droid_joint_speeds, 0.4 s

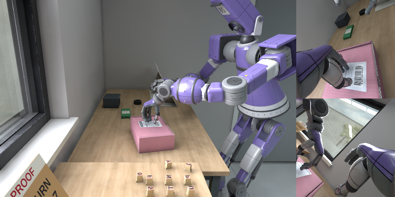R joints 17 46 -25 133 -32 -40 58, 486 -174 199, 77 1 -63, 61 23 76, 73, tips 15 3 124, 21 91 125, 4 91 125, -12 92 121. L joints 89 19 -80 71 81 -50 -21, 566 -40 102, 2 1 -100, -38 92 0, 22, tips 15 -28 124, 21 -65 125, 4 -65 125, -12 -66 121. Torso joints 469. Base. Camera 945 968 569, -32 -90 -31, -95 33 2

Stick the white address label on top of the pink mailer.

[0.00, 0.00, 0.00, 0.00, 0.00, 0.00, 0.00, 0.24, 0.000, 0.000, 0.000, 0.000, 0.000, 0.000, 0.000, 0.000, 0.000, 0.000, 0.000, 0.000, -0.08, 0.15, -0.05, 0.35, -0.19, 0.04, 0.26, 0.77, 0.000, 0.000, 0.000, 0.000, 0.000, 0.000, 0.000, 0.000, 0.000, 0.000, 0.000, 0.000, 0.000, 0.000, 0.000, 0.000]
